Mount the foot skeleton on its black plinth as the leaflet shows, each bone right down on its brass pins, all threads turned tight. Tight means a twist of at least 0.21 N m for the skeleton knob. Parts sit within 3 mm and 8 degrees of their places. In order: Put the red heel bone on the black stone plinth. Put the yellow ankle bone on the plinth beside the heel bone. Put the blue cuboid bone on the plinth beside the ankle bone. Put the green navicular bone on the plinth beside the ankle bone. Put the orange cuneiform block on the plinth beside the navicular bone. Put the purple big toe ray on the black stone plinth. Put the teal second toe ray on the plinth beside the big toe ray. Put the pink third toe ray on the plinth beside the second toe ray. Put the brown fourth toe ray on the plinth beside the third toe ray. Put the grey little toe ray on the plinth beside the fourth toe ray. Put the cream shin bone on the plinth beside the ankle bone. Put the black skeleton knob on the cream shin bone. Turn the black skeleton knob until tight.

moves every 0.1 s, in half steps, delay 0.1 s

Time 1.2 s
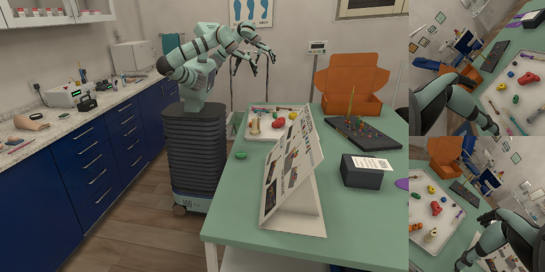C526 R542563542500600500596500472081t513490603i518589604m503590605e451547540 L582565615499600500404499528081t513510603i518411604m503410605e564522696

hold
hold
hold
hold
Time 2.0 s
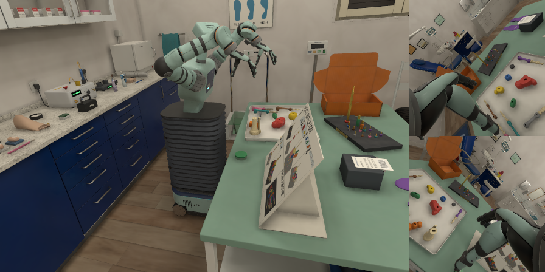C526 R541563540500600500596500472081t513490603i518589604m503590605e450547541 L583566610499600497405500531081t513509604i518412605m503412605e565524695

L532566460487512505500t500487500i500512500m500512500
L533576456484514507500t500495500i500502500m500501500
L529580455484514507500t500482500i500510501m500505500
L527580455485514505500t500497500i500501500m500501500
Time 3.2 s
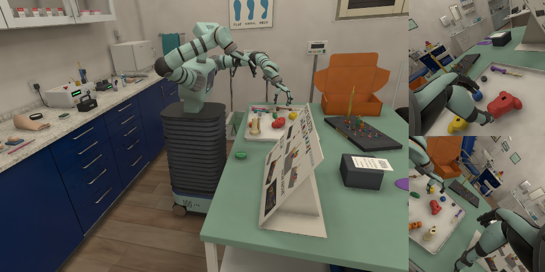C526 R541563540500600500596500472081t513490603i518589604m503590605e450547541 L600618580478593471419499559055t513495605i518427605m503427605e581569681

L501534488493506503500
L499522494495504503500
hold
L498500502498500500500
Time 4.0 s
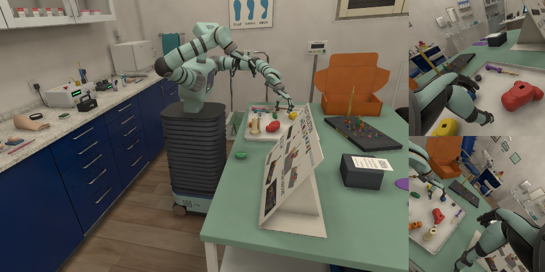C526 R541563540500600500596500472081t513490603i518589604m503590605e450547541 L600625576474591468422500562055t513495605i518427605m503427605e581578679

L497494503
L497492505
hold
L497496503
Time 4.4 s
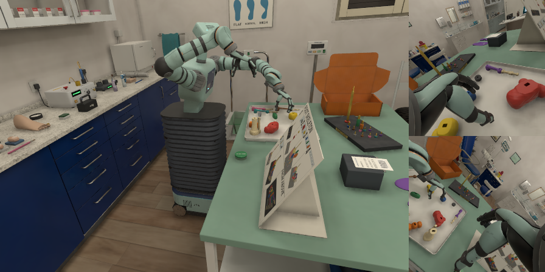C526 R541563540500600500596500472081t513490603i518589604m503590605e450547541 L600625577475591468422500562055t513495605i518427605m503427605e581577679

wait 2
L488488491
L476480478
L461482464
L449492453
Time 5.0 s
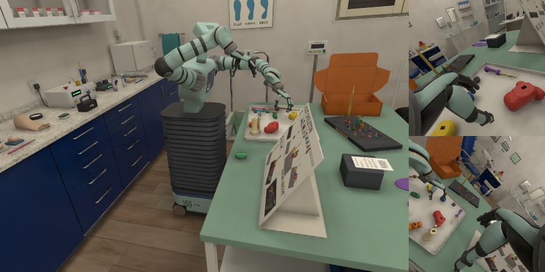C526 R541563540500600500596500472081t513490603i518589604m503590605e450547541 L598623574474591468422500562055t513495605i518427605m503427605e580576677

L453500454
L463506465
L474508478498502498500
L484508488
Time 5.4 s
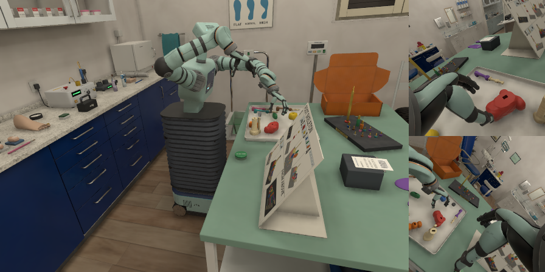C526 R541563540500600500596500472081t513490603i518589604m503590605e450547541 L588624563474591468422500562055t513495605i518427605m503427605e573577666

L491504496500500500500
hold
hold
hold
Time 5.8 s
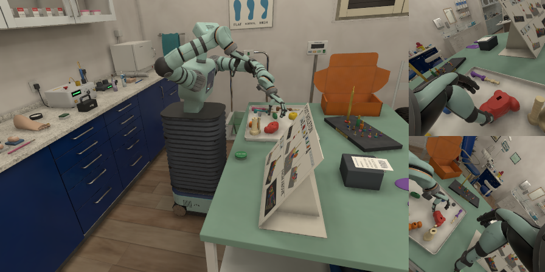C526 R541563540500600500596500472081t513490603i518589604m503590605e450547541 L586625562475591469422500563055t513495605i518427605m503427605e572577665

L496510499
L493522494
L490532491498500500500
L486536491
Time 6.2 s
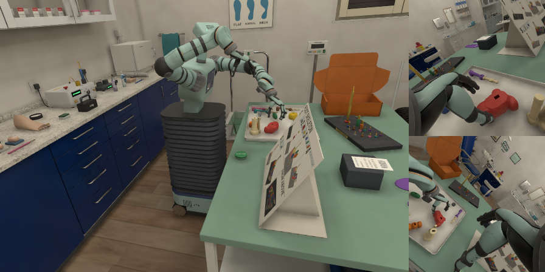C526 R541563540500600500596500472081t513490603i518589604m503590605e450547541 L586629561475591468422500563055t513495605i518427605m503427605e570579664

L488534491
L489528493
L491522494
L493516496
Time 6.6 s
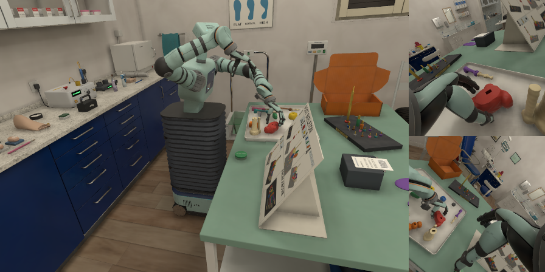C526 R541563540500600500596500472081t513490603i518589604m503590605e450547541 L583636558475591468422500563055t513495605i518427605m503427605e567584661

L494510499
L496504501
hold
hold
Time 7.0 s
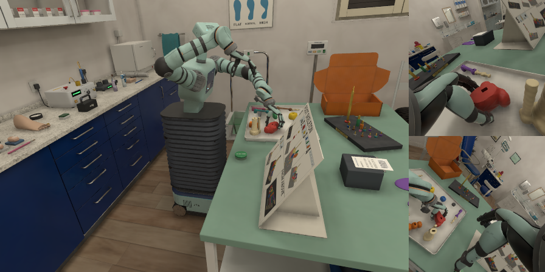C526 R541563540500600500596500472081t513490603i518589604m503590605e450547541 L583639557475591468422500563055t513495605i518427605m503427605e565586659

hold
Lt500497500i500505500m500505500
hold
Li500505500m500505500
Lt500497500i500505500m500505500
Lt500497500i500505500m500505500
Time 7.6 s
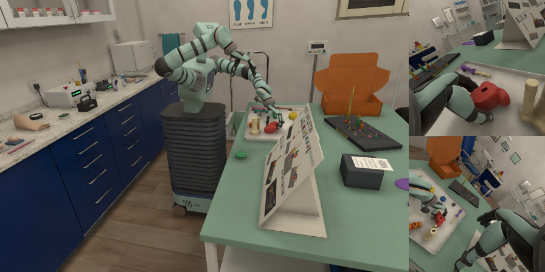C526 R541563540500600500596500472081t513490603i518589604m503590605e450547541 L583639557475591468422500563048t513492605i518432605m503431605e565586659

Lt500497500i500505500m500505500
Lt500496500i500505500m500505500
Li500499500m500505500
Lt500496500m500505500
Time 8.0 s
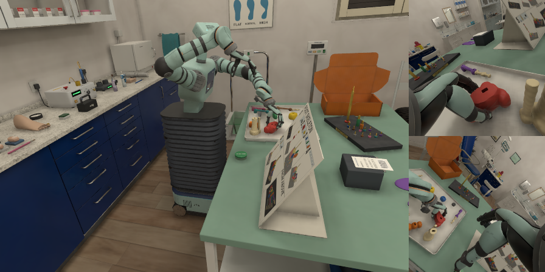C526 R541563540500600500596500472081t513490603i518589604m503590605e450547541 L583639557475591468422500563039t513489605i518437605m504437605e565586659

Lt500501500m500505500
Lt500494499i500505499m500502499
Lt501482497i500513498m500505498
Lt502470492i499519496m500508497
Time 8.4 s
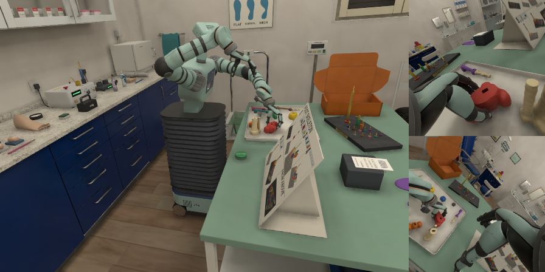C526 R541563540500600500596500472081t513490603i518589604m503590605e450547541 L583639557475591468422501563036t513488605i518438605m503440606e565586659

Lt502470491i499518495m500510496
L497492503t503469490i499520494m500512496
L497484503t503470491
L499472504m501512496
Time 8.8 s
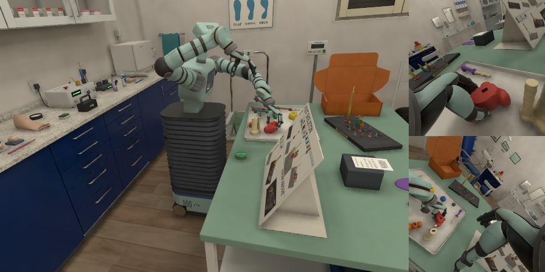C526 R541563540500600500596500472081t513490603i518589604m503590605e450547541 L582638557475591468422500563033t513485604i517439605m503441605e566586659

L499462504
L497452505
L497442505
L499440504
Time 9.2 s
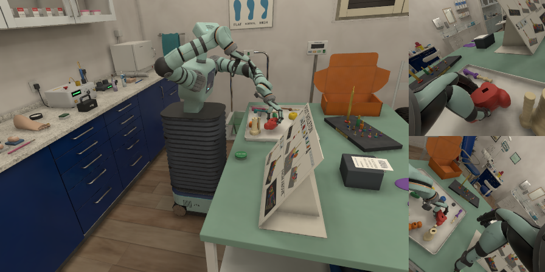C526 R541563540500600500596500472081t513490603i518589604m503590605e450547541 L582632557475591468422501563033t512486605i517439605m503441605e567582660

L497448503
L497460503
L499474504
L499484504
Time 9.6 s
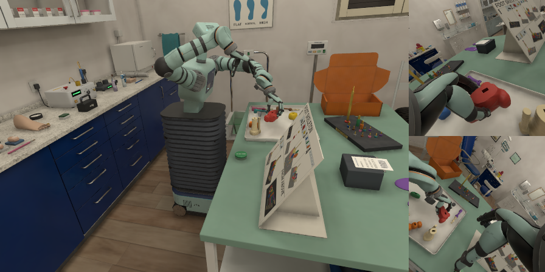C526 R541563540500600500596500472081t513490603i518589604m503590605e450547541 L582621557475591468422501563033t512486605i517439605m503441605e567575660

hold
hold
hold
R497490503e497488503 L497490503e493490496
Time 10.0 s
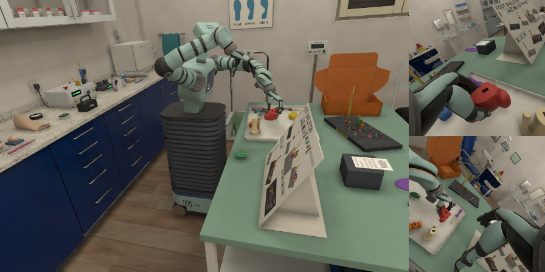C526 R541563540500600500596500472081t513490603i518589604m503590605e450547541 L583620557475591468422500563033t512486605i517439605m503441605e567575660

R495474505e488460516 L497472505e485468494
R493456505498500498500e485436521 L495452505e477452495
R493446505e490432518 L494444507e471450493
R495448505e498436510 L495446505e471454491
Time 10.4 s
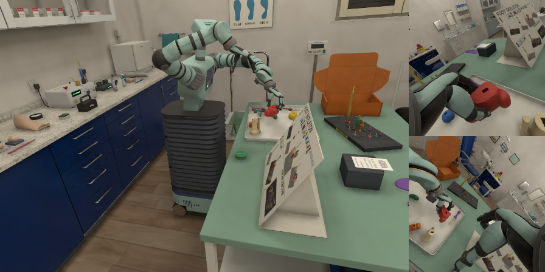C526 R540556540501600500596499472081t513490603i518589604m503590605e448539544 L582613557475591468422501563033t512486605i517439605m503441605e565568660

R502456502e503442507 L499456504e471464491
R506470501502500500500e502448502 L502472502e472474489
R504486499e502462502 Le476488490
R502496500500500500500e502482500
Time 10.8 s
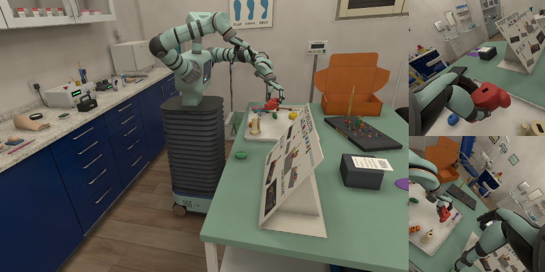C526 R541548540500600500596500472081t513490603i518589604m503590605e447525546 L582605557475591468422500563033t513486605i517439605m503441605e559558659

L499498504
R499496504
hold
hold
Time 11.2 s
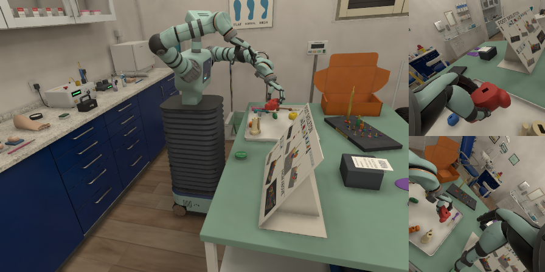C526 R541549540500600500596500472081t513490603i518589604m503590605e447523547 L583606557475591468422500563033t512486605i517439605m503441605e558558658

B500500496
B500500489
B501500480
B502500470
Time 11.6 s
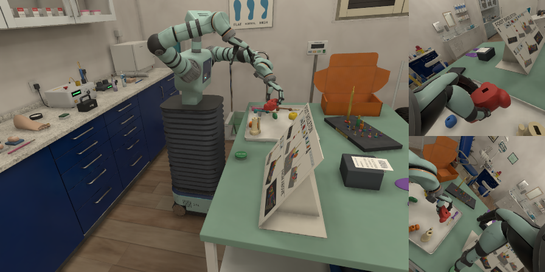C526 R538549539500600500595500470081t513490603i518589604m503590605e445523547 L580606554474591468424500565033t512486605i517439605m503441605e558558657

B502501461
B502501454
B502501446
B503501439
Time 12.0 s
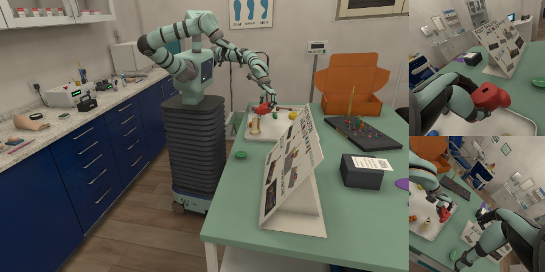C526 R520549530500600500590500456081t513490603i518589604m503590605e428523553 L564606540469591473434500575033t512486605i517439605m503441605e557558644

B503501434
B503501429
B504501425
B504501422
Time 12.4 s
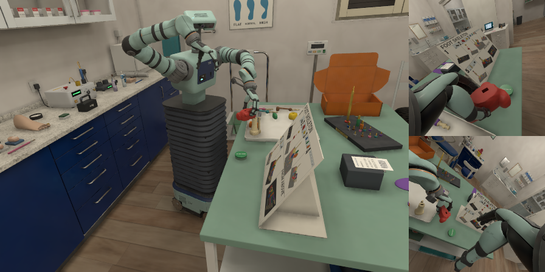C526 R496549524500600500580500440081t513490603i518589604m503590605e412523562 L540606526465591479449500586033t512486605i517439605m503441605e554558632

B504501420
B504501420
B504501421
B503501423
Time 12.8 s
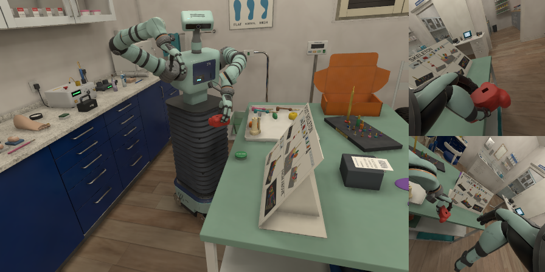C526 R459549524501600500560500420081t513490603i518589604m503590605e387523586 L502606513461591489475500597033t512486605i517439605m503441605e543558609

B503501425
B504501429
B504501435
L503496505 B503500441
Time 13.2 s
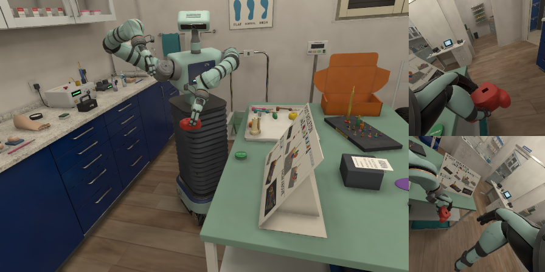C526 R433549530501600500544500410081t513490603i518589604m503590605e376523602 L473606511459591497494500600033t513486605i517439605m503441605e533558598

B502500447
B502501454
B502501462
B501500471
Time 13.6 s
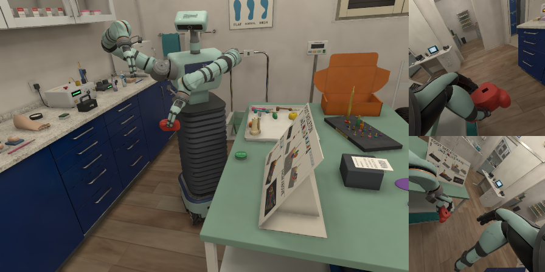C526 R414549538501600500529500404081t513490603i518589604m503590605e368523619 L450606513459591504510500600033t513486605i517439605m503441605e523558590

B501500480
B501501490
hold
hold
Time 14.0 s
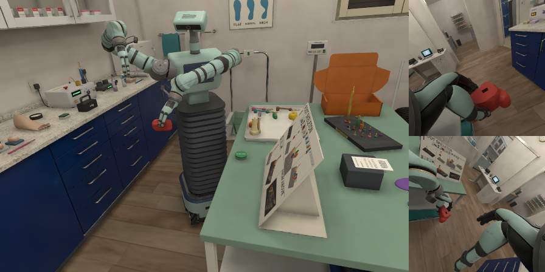C526 R408549541501600500524500403081t513490603i518589604m503590605e366523626 L443606514460591506515500599033t513486605i517439605m503441605e519558587

hold
hold
hold
L519486508500496500500
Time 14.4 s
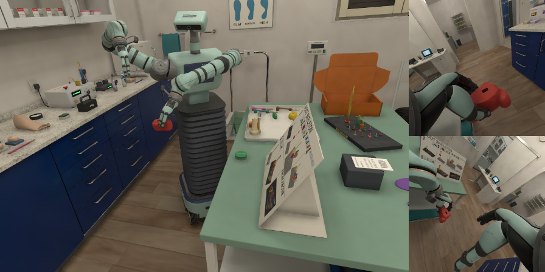C526 R408549541500600500524500403081t513490603i518589604m503590605e366523626 L444606514460591506515500599033t512486605i517439605m503441605e519558587

L538474513500492500500
L562470516500488500500
L579472520500484500500
L593474525500480500500
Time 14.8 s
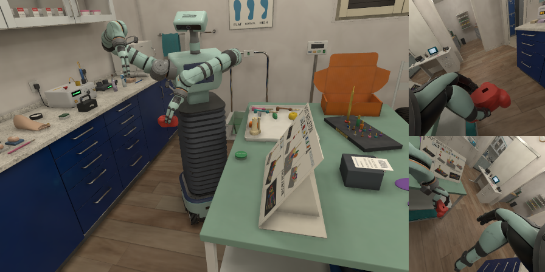C526 R408549541501600500524500403081t513490603i518589604m503590605e366523626 L453602516459591502507501600033t513486605i517439605m503441605e529551585

L599474527502480500500
L602476528502480500500
L602478528502478498500
L605478526502478498500
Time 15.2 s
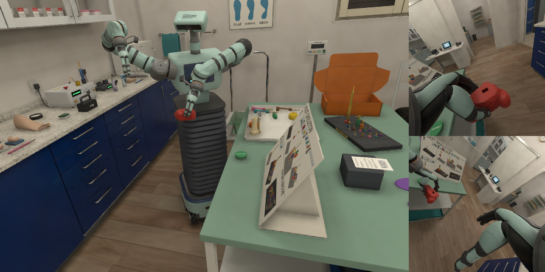C526 R408549541501600500524500403081t513490603i518589604m503590605e366523626 L474597521459591495492501600033t512486605i517439605m503441605e548539587

L605480526502480498500
L605480526502480498500
L603480526500478500500
L605482526500478500500
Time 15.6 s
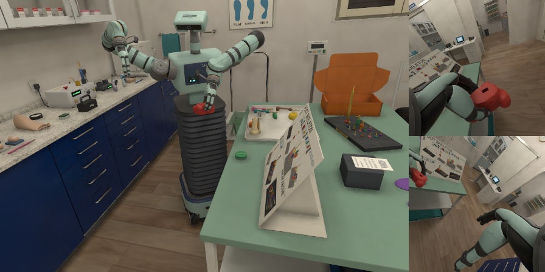C526 R408549541501600500524500403081t513490603i518589604m503590605e366523626 L500593526460591488474501596033t513486605i517439605m503441605e569529595

L605482526502478498500
L603482526502478498500
L603482526502478498500
L603484526502480498500
